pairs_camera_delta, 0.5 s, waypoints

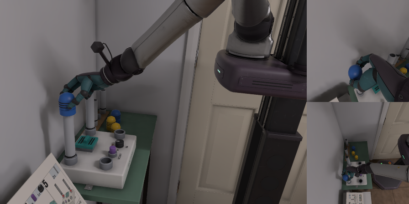R -256 1 760, -59 80 -12, -63 -35 69, 40, tips 20 19 124, 26 74 125, 7 73 124, -10 43 56, -22 42 51. Base. Camera 584, 8 -92 -38

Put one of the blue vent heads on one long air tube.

position x=-2 y=+13 z=+3 rotation rx=-0.4 ry=+0.4 rz=-0.8 grip=+4 thumb thumb_x=+0 thumb_y=-4 thumb_z=+0 index index_x=+1 index_y=+3 index_z=+0 middle middle_x=+0 middle_y=+3 middle_z=+0 ring ring_x=+0 ring_y=-1 ring_z=+0 little little_x=+1 little_y=-1 little_z=+0 | base forward=+0 left=+0 turn_left=+0.0
